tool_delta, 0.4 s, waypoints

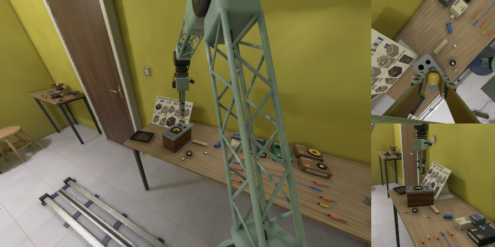R -26 406 819, 0 100 0, 15 0 -99, 30. Base. Head -24 32. Camera 722, 0 54 84, 100 0 0

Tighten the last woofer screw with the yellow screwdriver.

R498497499500500426492 B500500500
